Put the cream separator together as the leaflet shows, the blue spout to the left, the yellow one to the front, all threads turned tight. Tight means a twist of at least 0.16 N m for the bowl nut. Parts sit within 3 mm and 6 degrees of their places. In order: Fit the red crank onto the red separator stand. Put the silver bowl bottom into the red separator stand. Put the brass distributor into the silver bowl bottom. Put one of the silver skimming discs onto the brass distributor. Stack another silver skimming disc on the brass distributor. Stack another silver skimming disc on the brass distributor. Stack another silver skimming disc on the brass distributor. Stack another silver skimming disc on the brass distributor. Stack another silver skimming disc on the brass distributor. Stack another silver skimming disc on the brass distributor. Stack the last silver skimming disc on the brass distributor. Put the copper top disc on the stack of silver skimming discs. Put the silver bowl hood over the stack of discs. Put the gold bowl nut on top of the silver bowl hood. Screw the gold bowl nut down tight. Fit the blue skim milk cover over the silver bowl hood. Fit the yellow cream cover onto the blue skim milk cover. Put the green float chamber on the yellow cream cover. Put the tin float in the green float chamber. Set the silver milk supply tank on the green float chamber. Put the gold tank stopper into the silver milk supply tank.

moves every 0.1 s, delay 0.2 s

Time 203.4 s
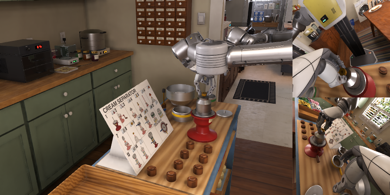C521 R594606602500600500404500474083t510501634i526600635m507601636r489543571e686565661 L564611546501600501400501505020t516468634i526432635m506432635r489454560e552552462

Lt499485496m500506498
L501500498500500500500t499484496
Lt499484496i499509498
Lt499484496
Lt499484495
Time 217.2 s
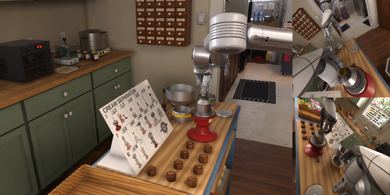C521 R594606602500600500404500474083t510501634i526600635m507601636r489543571e686565661 L564611546499600499470499405020t516467634i526430636m506432635r489454560e556530437

L501501497499552499500t500485495
L502501498499559499500t500486495
L501501498499562499500t500486495e496514570
L501501497499553500500t500485495i499510496
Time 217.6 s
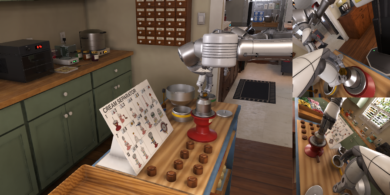C521 R593605602500600500404500474083t510501634i526600635m507601636r489543571e686565661 L564611546499600500419499441020t516467634i526430636m506431635r489453560e553544447

L501501497499530500500t500484496i499509497m500506498
Lt500483495
Lt500483495
L500500496499499501500t500483495
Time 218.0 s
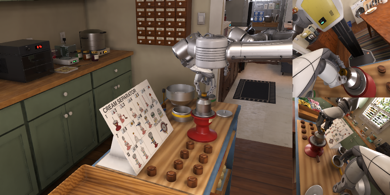C521 R594606603500600500404500474083t510501634i526600635m507601636r489543571e686565661 L565611546501600500400501508020t515469634i526432635m506433635r489453560e552548464

L501500498500500500500t500483495i499507498
Lt500483495
Lt500483495
Lt500483495
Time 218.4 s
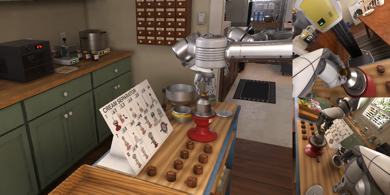C521 R594605602500600500404500474083t510501634i526600635m507601636r489543571e686565661 L565611546501600500400501510020t515469634i526432635m506433635r489453560e552548465

L501500498500500500500t500483495
Lt500483495
Lt500483495
Lt500483495
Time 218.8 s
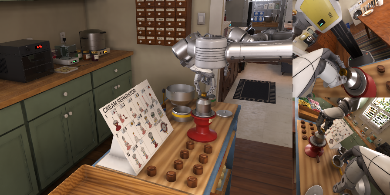C521 R594605602500600500404500474083t510501634i526600635m507601636r489543571e686565661 L565611546502600500401502510020t515469634i526432635m506433635r489453560e552548465

Lt500486496i499506498m500504498
Lt500495499i499502500m500502500
Lt500501500i500499500m500499500
hold
Li500499500m500499500
Lt500500499i500499500m500499500
Lt500501500i500497500m500497500
Lt500503500i500496500m500496500
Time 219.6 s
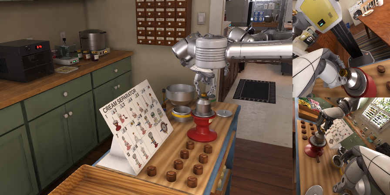C521 R594605602500600500404500474083t510501634i526600635m507601636r489543571e686565661 L565611546501600500401501510024t515472634i526431635m506431635r489453560e552548465

Li500497500m500497500
Lt500501500i500497500m500498500r500501503
Lt500499500m500498500r500502506
Lr500503507
L501501498500497501500m501499500r500502507
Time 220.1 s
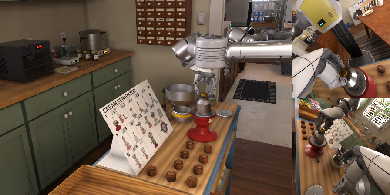C521 R594605602500600500404500474083t510501634i526600635m507601636r489543571e686565661 L565611546501600500401501510030t515474634i526427635m506428635r489454561e552548466

L500501497499479502500r500501505
L499501496499459502500e498495474
L499501495500448501500r500500502e500489464
L499500496501446501500
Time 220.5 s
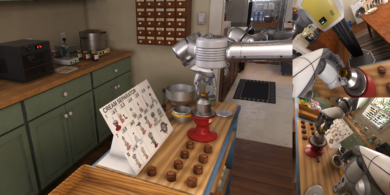C521 R594605602500600500404500474083t510501634i526600635m507601636r489543571e686565661 L565611546500600499400500498030t515473634i526426635m507426635r489457569e552548463

L500500498502445501500
L500500498502446501500
L501500498503450501500
L503500498503455500500e503498484
